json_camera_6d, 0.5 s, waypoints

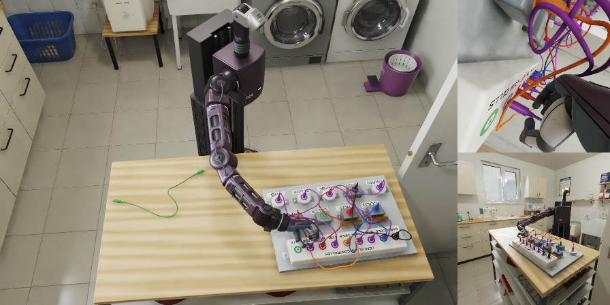R 291 316 1427, 53 82 -22, 83 -46 30, 8, tips 15 25 91, 15 54 92, 5 36 61, -9 34 55, -18 33 49. Base. Camera 1427, -3 -61 -79
{"arm": {"position": [0.291, 0.316, 1.427], "rotation": [-0.147, 0.344, 0.927, 0.834, -0.461, 0.303], "gripper": 0.008, "thumb": [0.015, 0.025, 0.091], "index": [0.015, 0.054, 0.092], "middle": [0.005, 0.036, 0.061], "ring": [-0.009, 0.034, 0.055], "little": [-0.018, 0.033, 0.049]}, "base": [0.000, 0.000, 0.000]}

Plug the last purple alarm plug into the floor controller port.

{"arm": {"position": [0.294, 0.317, 1.425], "rotation": [-0.147, 0.345, 0.927, 0.833, -0.462, 0.304], "gripper": 0.001, "thumb": [0.015, 0.027, 0.091], "index": [0.016, 0.045, 0.092], "middle": [0.005, 0.037, 0.062], "ring": [-0.009, 0.034, 0.055], "little": [-0.018, 0.033, 0.050]}, "base": [0.000, 0.000, 0.000]}
